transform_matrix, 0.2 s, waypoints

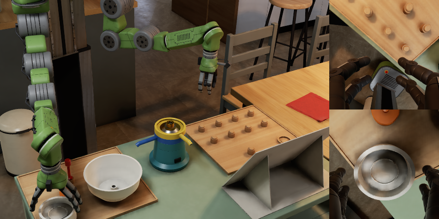R 614 -445 78, 0 0 -100, 66 75 0, 126, tips 18 -74 147, 18 74 147, -18 73 147, -18 -74 147. L 494 368 183, 0 0 -100, 49 -87 0, 46, tips 18 31 147, 18 -31 147, -18 -30 146, -18 30 146. Base. Camera 1677 -914 1144, -64 56 -53, 65 76 2
right matrix: -0.747 0.664 0.001 0.614 0.664 0.747 0.000 -0.445 -0.001 0.000 -1.000 0.078; gripper: 0.126; thumb: 0.018 -0.074 0.147; index: 0.018 0.074 0.147; middle: -0.018 0.073 0.147; ring: -0.018 -0.074 0.147
left matrix: 0.872 0.489 0.001 0.494 0.489 -0.872 0.002 0.368 0.002 -0.001 -1.000 0.183; gripper: 0.046; thumb: 0.018 0.031 0.147; index: 0.018 -0.031 0.147; middle: -0.018 -0.030 0.146; ring: -0.018 0.030 0.146
base: 0.000 0.000 0.000

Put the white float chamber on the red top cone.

right matrix: -0.747 0.664 0.001 0.614 0.664 0.747 -0.001 -0.444 -0.001 0.000 -1.000 0.065; gripper: 0.114; thumb: 0.018 -0.064 0.147; index: 0.018 0.064 0.147; middle: -0.018 0.064 0.147; ring: -0.018 -0.064 0.147
left matrix: 0.872 0.489 0.000 0.494 0.489 -0.872 0.001 0.368 0.000 -0.001 -1.000 0.183
